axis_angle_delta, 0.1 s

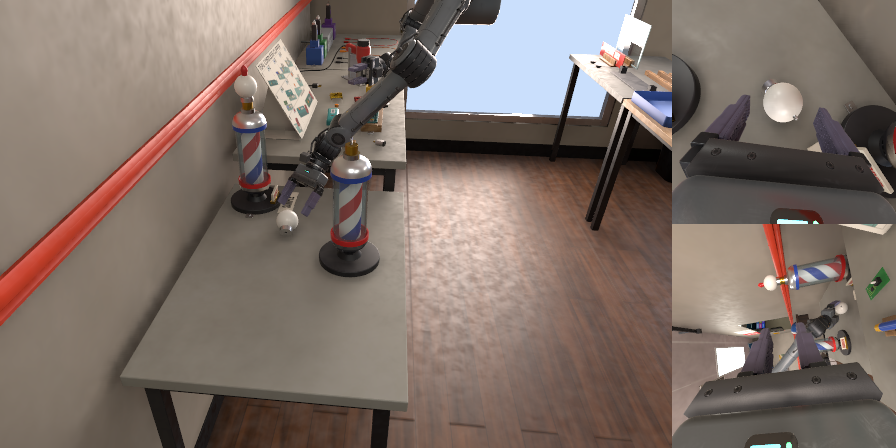R 362 61 329, 59 81 0, 0 0 -100, 34. L 500 547 72, 43 58 -69, 80 -60 0, 90. Base. Camera 252 1806 822, 8 -84 -54, -100 -10 0

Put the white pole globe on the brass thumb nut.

left position: 0.4 0.4 -0.7
base: 0.0 0.0 0.0
